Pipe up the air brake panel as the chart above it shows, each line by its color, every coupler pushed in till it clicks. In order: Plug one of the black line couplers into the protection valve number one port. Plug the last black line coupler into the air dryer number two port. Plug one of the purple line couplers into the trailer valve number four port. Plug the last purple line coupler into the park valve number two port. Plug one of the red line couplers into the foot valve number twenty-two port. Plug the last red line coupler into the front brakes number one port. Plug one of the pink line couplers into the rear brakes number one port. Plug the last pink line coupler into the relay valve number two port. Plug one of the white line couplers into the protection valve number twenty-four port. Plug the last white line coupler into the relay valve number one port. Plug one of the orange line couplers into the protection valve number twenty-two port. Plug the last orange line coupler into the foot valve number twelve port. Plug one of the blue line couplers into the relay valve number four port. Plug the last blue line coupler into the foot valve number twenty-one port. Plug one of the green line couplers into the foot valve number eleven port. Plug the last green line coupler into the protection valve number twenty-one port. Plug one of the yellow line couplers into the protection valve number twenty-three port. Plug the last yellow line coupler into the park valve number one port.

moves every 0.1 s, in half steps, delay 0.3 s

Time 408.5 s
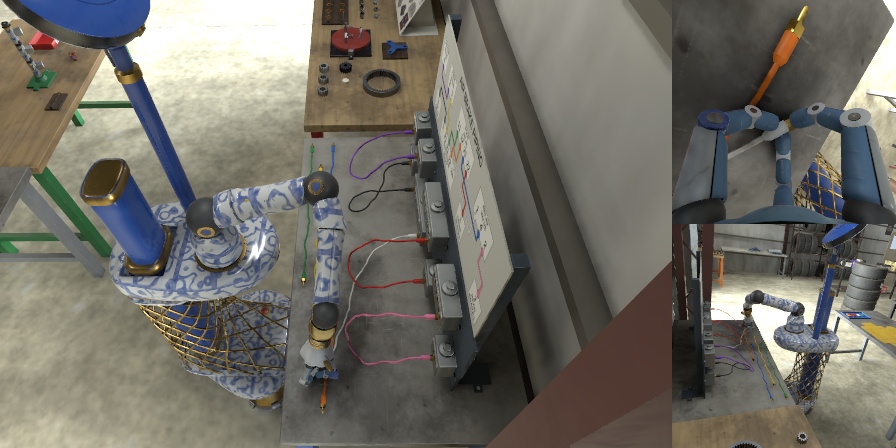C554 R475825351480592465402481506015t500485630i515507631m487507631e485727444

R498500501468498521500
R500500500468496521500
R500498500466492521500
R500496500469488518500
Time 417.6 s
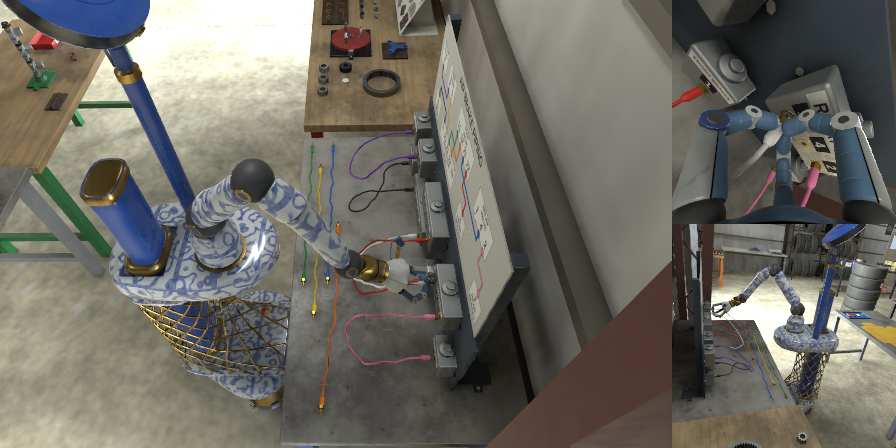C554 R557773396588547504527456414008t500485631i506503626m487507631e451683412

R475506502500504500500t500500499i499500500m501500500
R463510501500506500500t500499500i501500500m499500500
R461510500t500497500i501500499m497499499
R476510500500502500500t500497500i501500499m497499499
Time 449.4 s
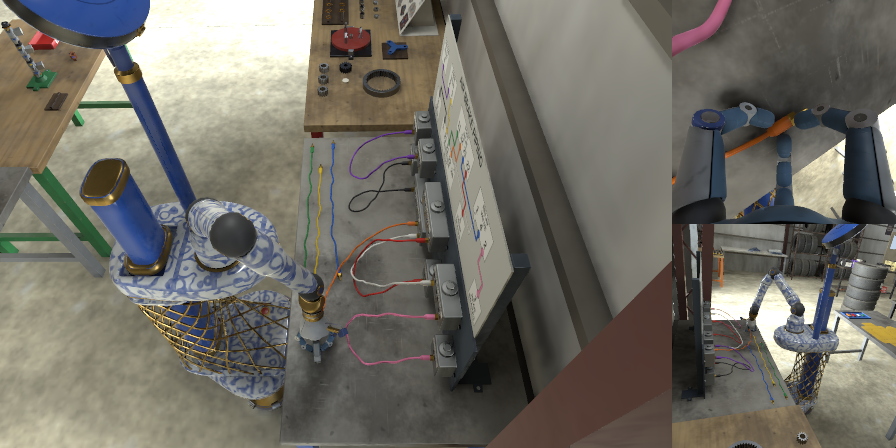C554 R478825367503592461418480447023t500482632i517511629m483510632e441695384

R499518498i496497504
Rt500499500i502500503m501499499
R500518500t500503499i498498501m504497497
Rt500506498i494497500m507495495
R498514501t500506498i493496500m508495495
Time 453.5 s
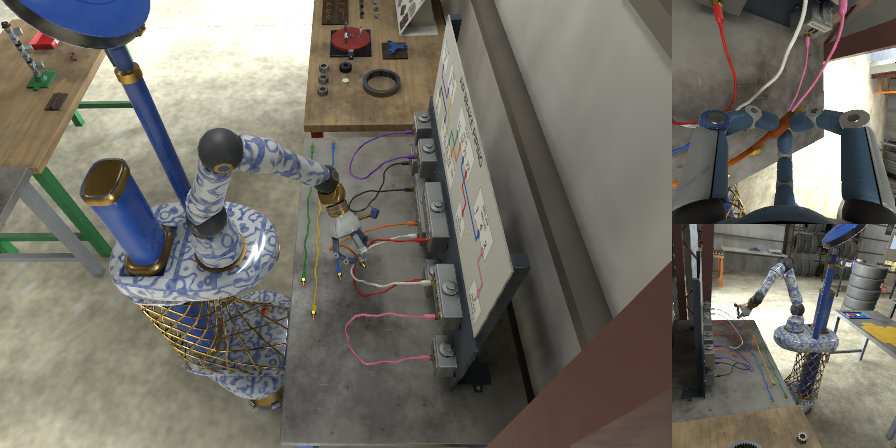C554 R513769418540572443450465421013t500485631i513508629m489508632e434671425

R533490562503462503500
R532494558503462501500
R529498553503462501500
R527500547503460501500t500506496i501500501m507492493
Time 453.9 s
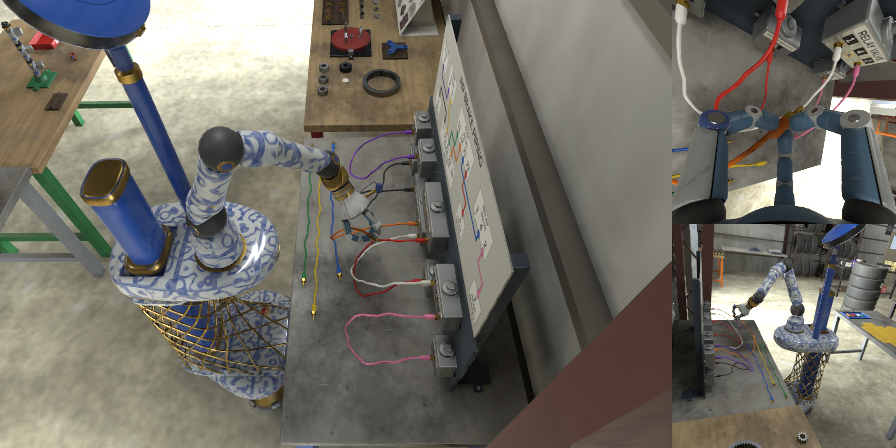C554 R522766434552574457475465410013t500485631i513508629m489508632e435671425

R525502543503460501500
R525504542503462501500
R528506540503464501500
R532510538502466499500i501501502
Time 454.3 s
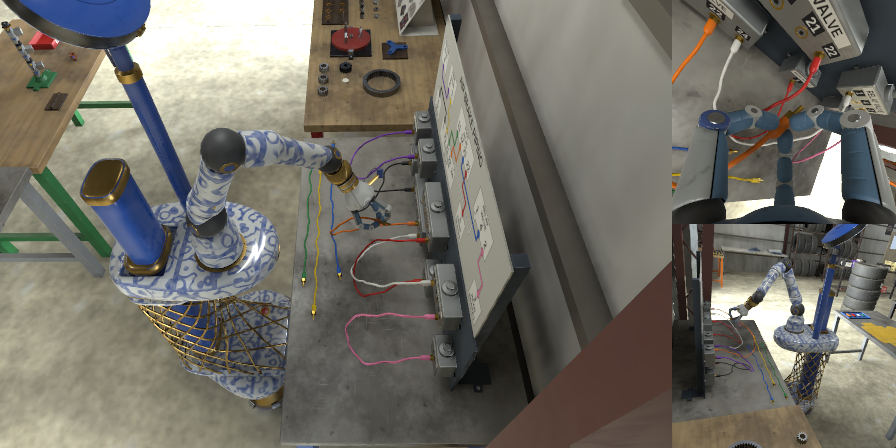C554 R529765445561575474502466406013t500485631i514508630m489508632e436672423

R542518532502470499500
R552524525501476502500e555538467
R557528515501484502500
R553530505
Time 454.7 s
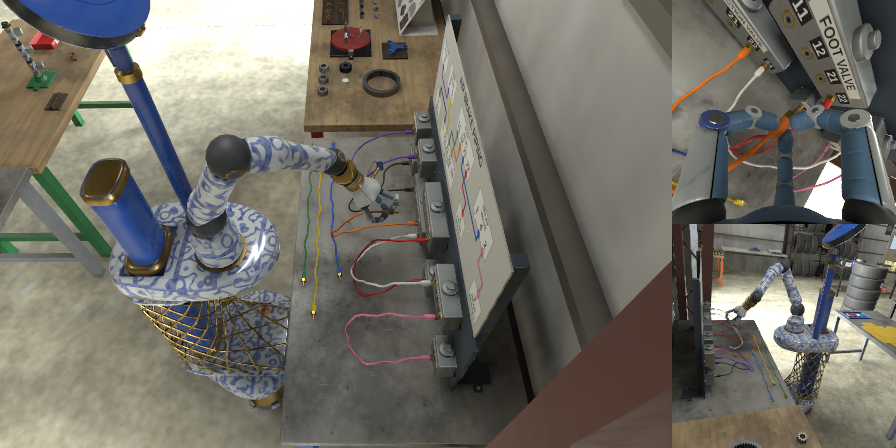C554 R536767454565575491526467409014t500485631i514508630m489508632e442676419

R542526501
R533520501
R519512498
Rt500505497i501501501m505492494
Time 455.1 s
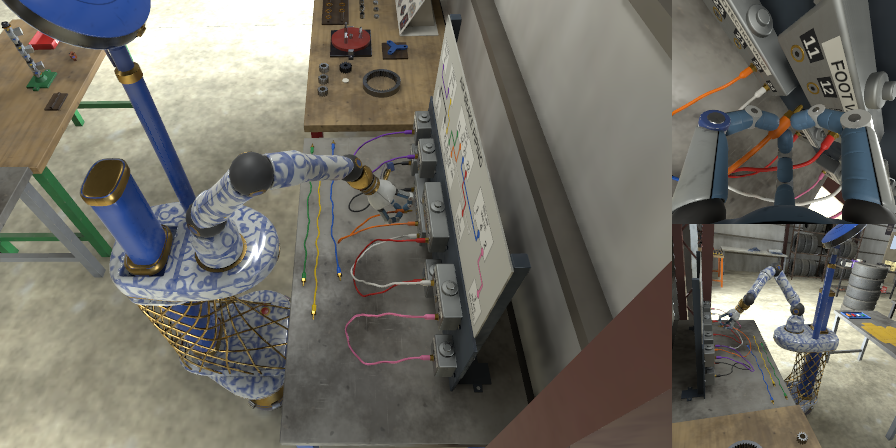C554 R547773457565576498536467412014t500485631i515508631m489508632e453684415

Rt500504497m504493495
hold
Rt500504498i501501501
R503498501
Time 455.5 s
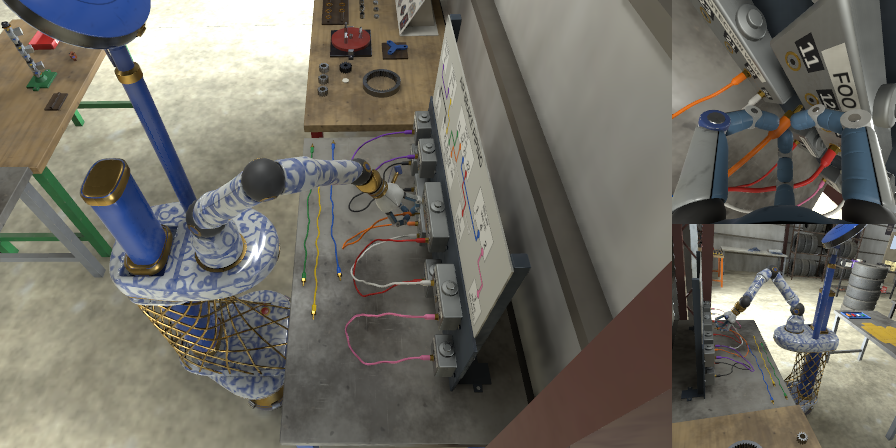C554 R551776457565576498535467412014t500485631i515508631m489508632e455686415

R513492501501500502500
R520490500
R516496497501500502500
R509502496
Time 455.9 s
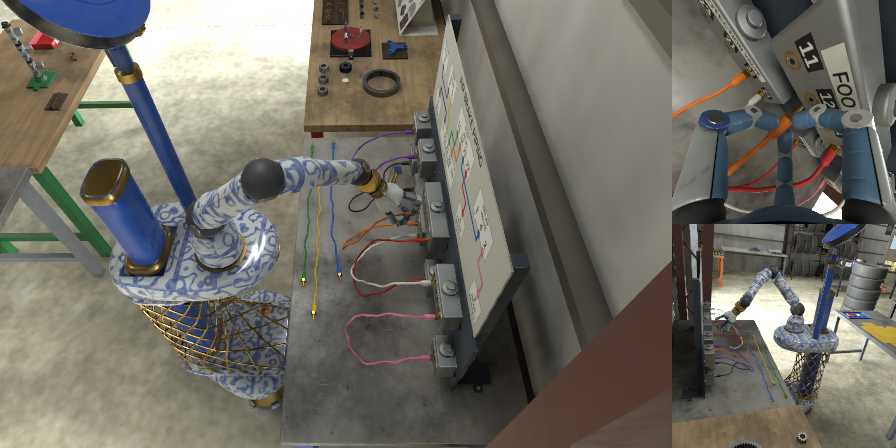C554 R552775457565576498535467412015t500485631i516509631m489508632e456686415

R507504495
R507504497
R506502499
R509500500t500505497i499500500m505493494
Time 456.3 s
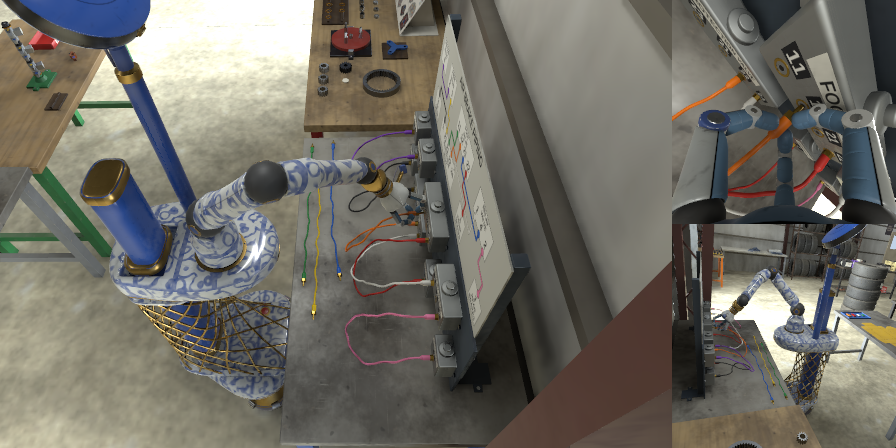C554 R554775456564577498536468412015t500485631i516509631m489508632e457688414

R509498500500500500500m506493494
R506498499498500496500t500506496i500500501m507492493
R506498499499500492500i502500502
R506498499500500489500i503501502
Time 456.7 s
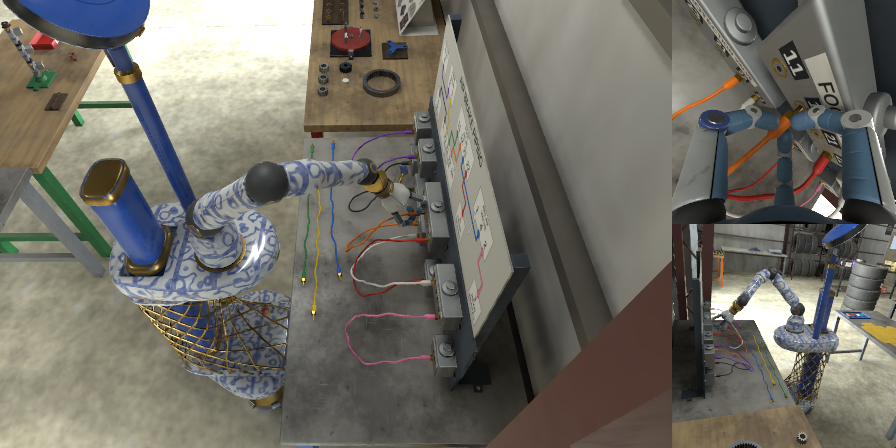C554 R555775456565576498536468412013t500485631i513508630m489508632e458688414

hold
hold
R504498500501500497500
R504498498500500491500t500509495i499499500m510490490
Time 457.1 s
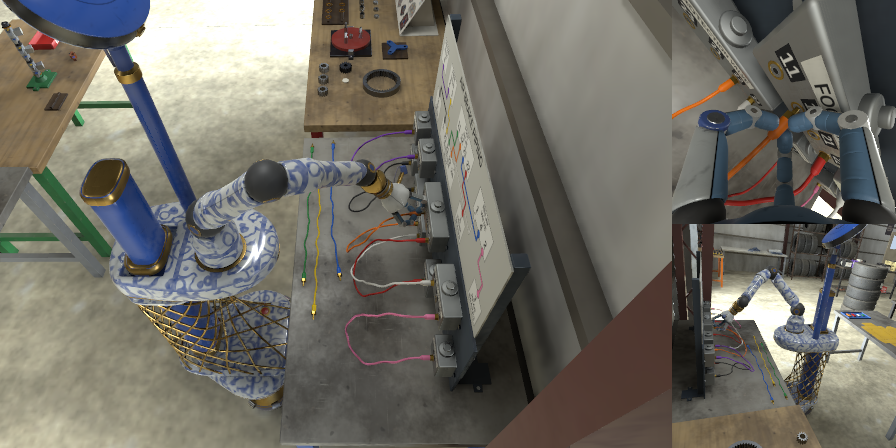C554 R556774456569572498534465412012t500485631i512507630m489508632e457687415

R504498498500500485500t500510494i497498499m511489489
R506498499499500483500i494496494m512490489
R508498499499500483500
R509498500501500482500i498499498m511489489
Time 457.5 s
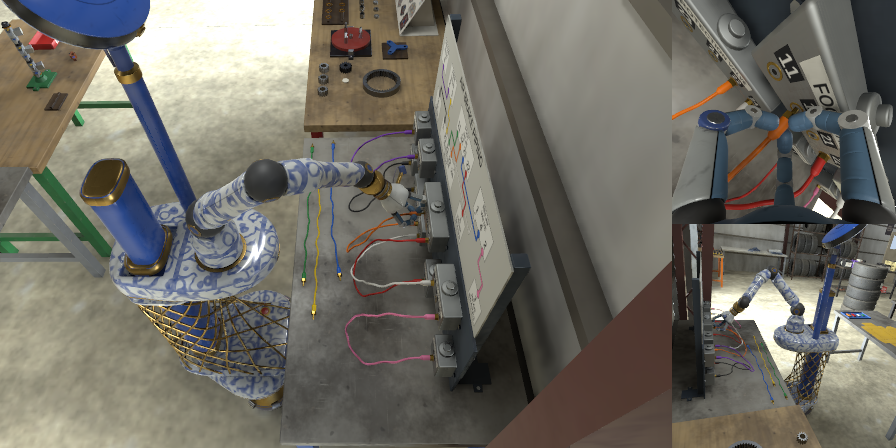C554 R556774456573568498532463412012t500485631i511507630m489508632e457687415

R505496502502500484500i501501502
R504496500500500489500i503502504
hold
Ri498499498
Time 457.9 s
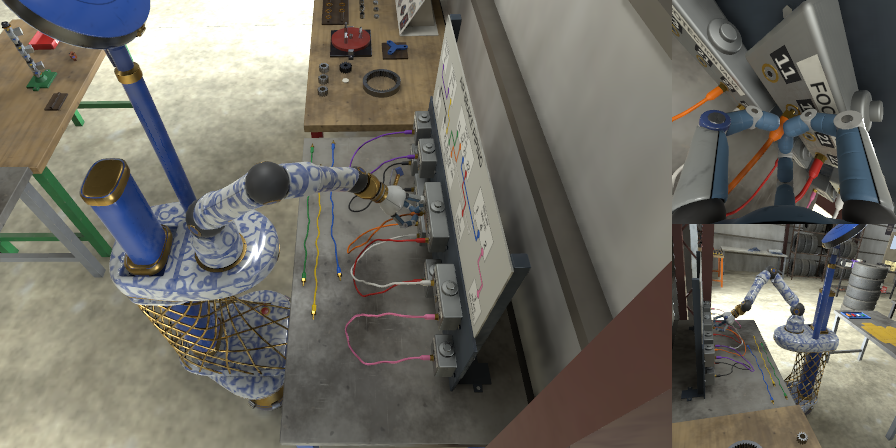C554 R557774456580560498528460413008t500486631i507504626m489508632e458689413

hold
hold
Ri501500501
hold
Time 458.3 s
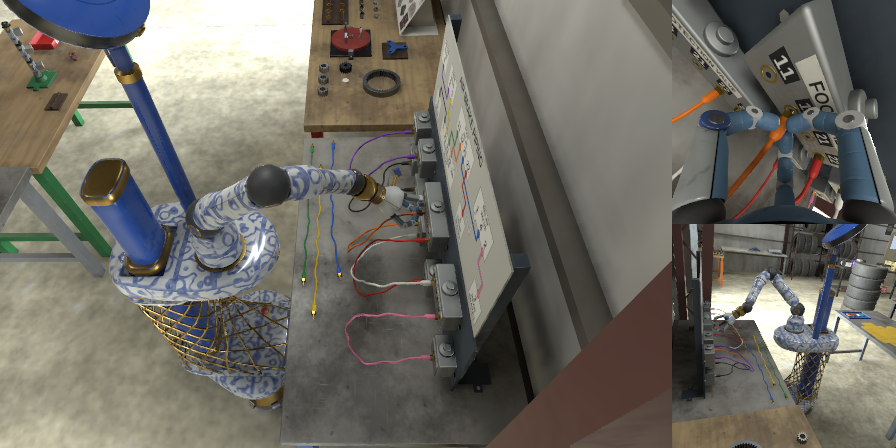C554 R557774456582558498526459413009t500486631i508505627m489508632e458689413

Rt500508494i501501501m511491490
R503498501500500496500t500504498m505495496
R496500502500500491500t500499500i499500499m500499500
R487504501500500489500i500500499m499500500
R480506500500500489500t500498500i501500500m498500500
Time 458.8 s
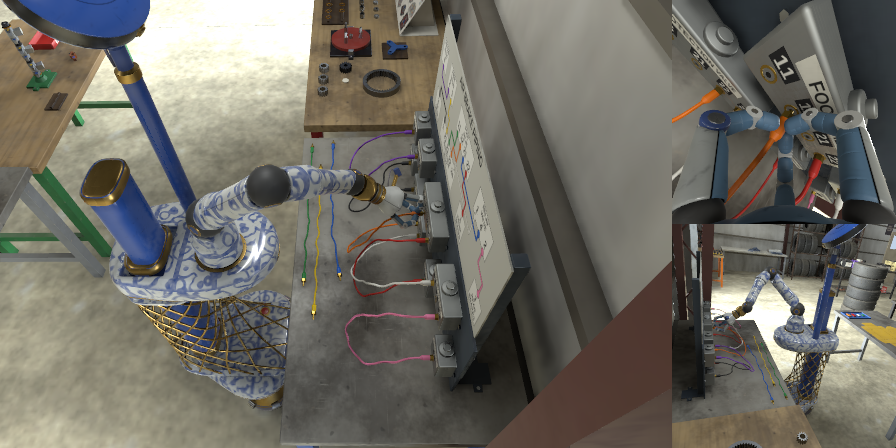C554 R557774456582557498526459413009t500486631i508505627m489509632e458689413

R477506501500500489500t500498500i502501500m497500500
R479506502502500488500t500498500i502501500
R487504501500500491500
Ri502501502m498501500
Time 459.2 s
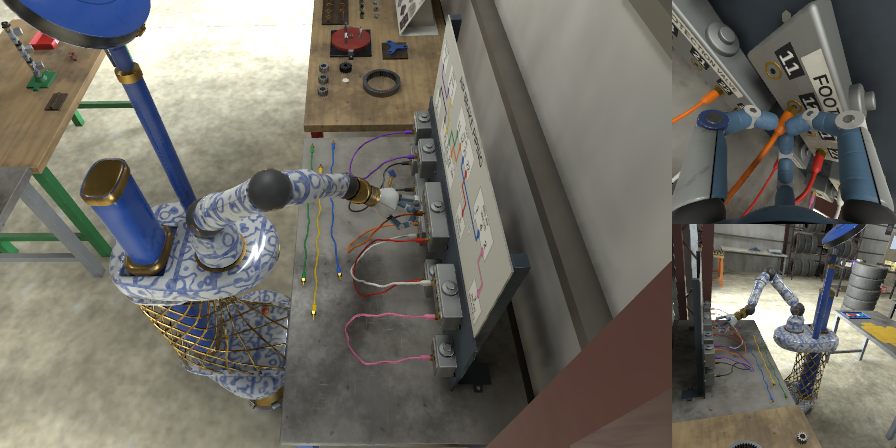C554 R554775456586550497523456413013t500484631i510505627m487509632e459691411

R498500501t500499501i504502504
Rt500501501i505503505m500499500
Rt500505501i500500504m503497500
hold
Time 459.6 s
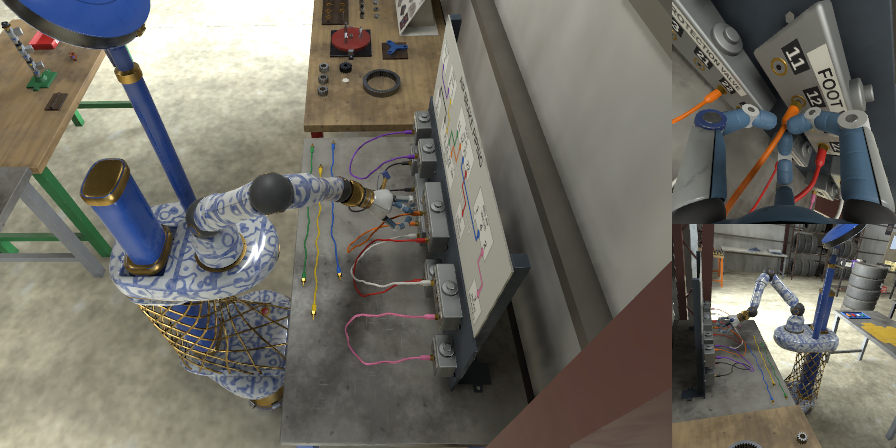C554 R552775457588547497521456413017t500482632i512507629m485510632e459692410

Rt500505500i497498501m504497500
Rt500504500i501501500m504497500
Rt500504500i501501500m504498500
Rt500504500m505498500
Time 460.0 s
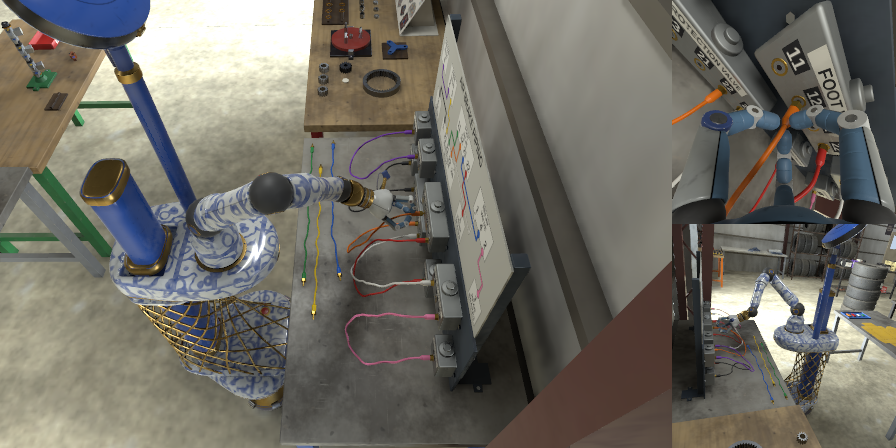C554 R552775457588547497521456413012t500487632i513507633m488507632e459692410

Rt500504500m505497500
Rt500505500m500499500
Rt500502498i497498498m504498497
Rt500511491i486492490m515490487
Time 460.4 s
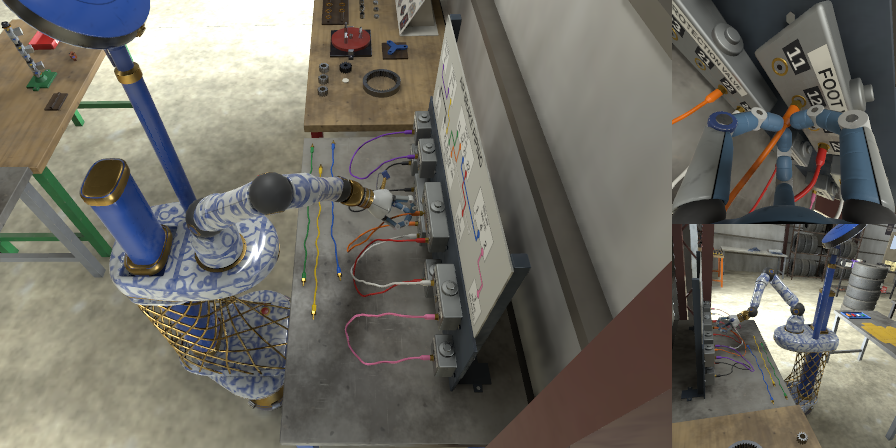C554 R552775457588547497521456413009t500491633i514508633m490506634e459692410

Rt500517486i478487481m523485478
Rt500514489i485491488m519488483
Rt500513491i489493492m518488485
Rt500513490i488493491m518488484
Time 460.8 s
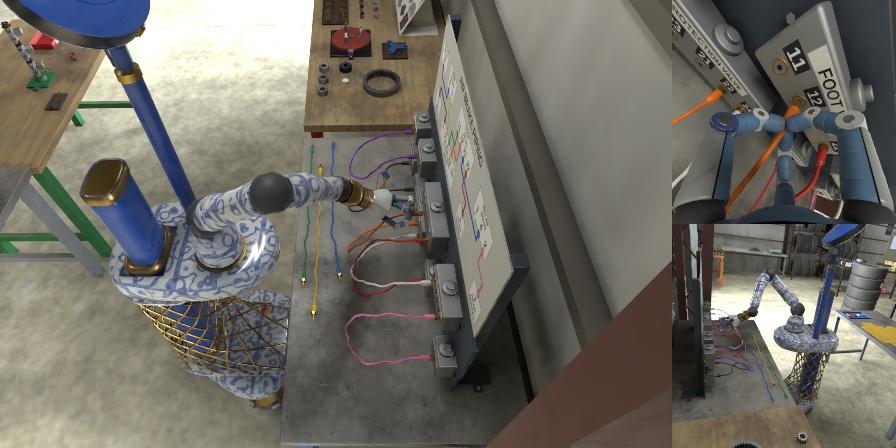C554 R552775457588547497521456413002t500493632i507504628m492506632e459692410

Rm519487483
Rt500514489i487492490m520487482
Rt500515488i486492489m520487481
Ri486492488m521486480
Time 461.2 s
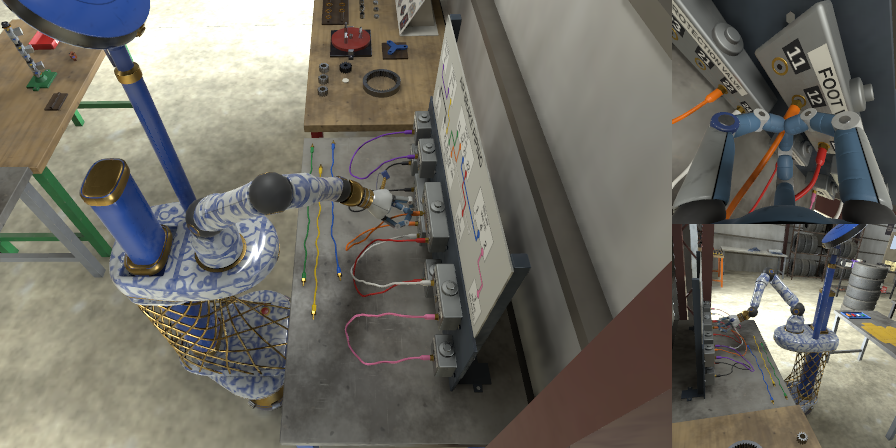C554 R552775457588547497521456413002t500493632i507504628m492506633e459692410

Rt500516487i485491487m521486479
R504498500m522486479
Rt500517486i484491486m522485478
R509496500m523485477
